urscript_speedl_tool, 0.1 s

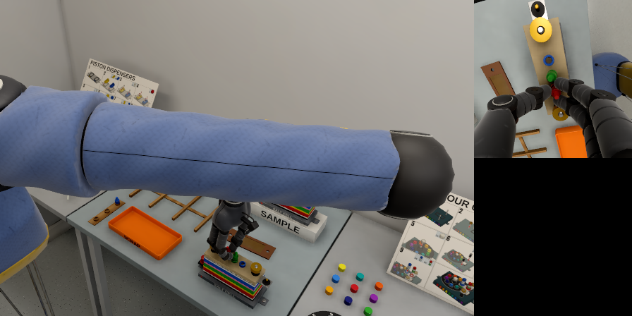R 38 821 758, -1 100 1, -76 0 -65, 2, tips 0 -13 177, 15 11 178, -15 11 178. Base. Camera 948, 4 56 83, 100 -7 0

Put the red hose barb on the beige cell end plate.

speedl(in_tool([0.000, 0.003, -0.017, 0.00, 0.00, 0.00]), a=5)
rq_move(255)
set_thumb([0.000, 0.000, 0.000])
set_index([0.000, 0.000, 0.000])
set_middle([0.000, 0.000, 0.000])
set_base([0.000, 0.000, 0.00])
